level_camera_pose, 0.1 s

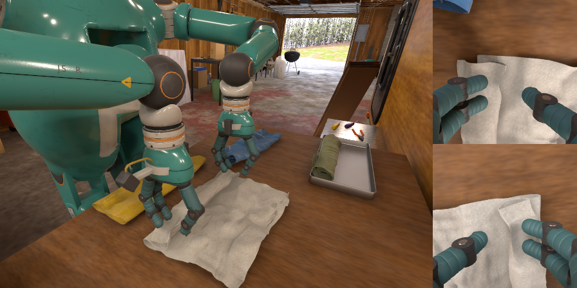R -65 290 312, 4 100 -3, -84 5 54, 34, tips 0 -26 145, 12 25 147, -12 25 147. L 57 290 506, 5 100 -4, 84 -6 -54, 34, tips 0 26 146, 12 -25 147, -12 -25 147. Base. Camera 1138, 1 41 91, 100 -3 0
R484572328504600497416505554034t500500500i500500500m500500500 L514573376505600496584494446034t500500500i500500500m500500500 B500500500

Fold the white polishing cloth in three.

R481571331513599492417515553034 L510571378513599491583484447033
